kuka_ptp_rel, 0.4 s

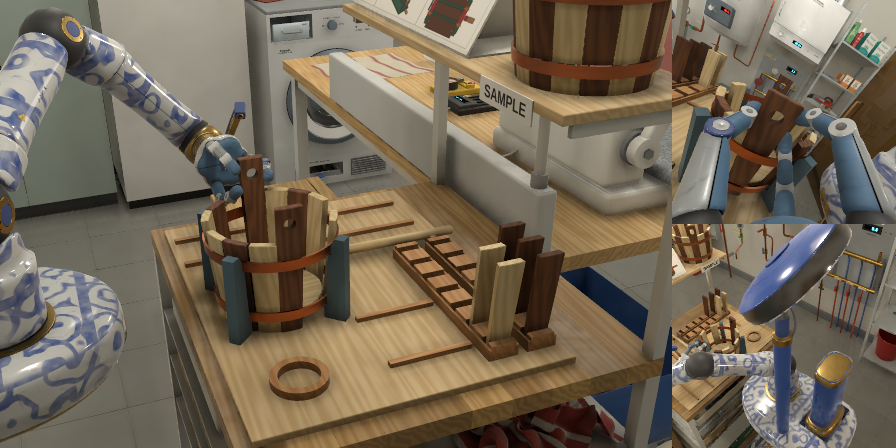R joints -65 59 -30 91 -43 101 -130, 442 107 1073, 6 -100 8, -100 -7 -2, 35, tips 0 -38 153, 18 10 146, -15 10 146. Torso joints 572. Base. Camera 171 -1031 1565, 31 84 -44, 93 -36 -2

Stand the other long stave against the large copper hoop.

GRIP(48.5)
SET_thumb({thumb_x 0.0, thumb_y -11.2, thumb_z -2.9})
SET_index({index_x 3.1, index_y 4.8, index_z 1.0})
SET_middle({middle_x -2.7, middle_y 3.3, middle_z 0.4})
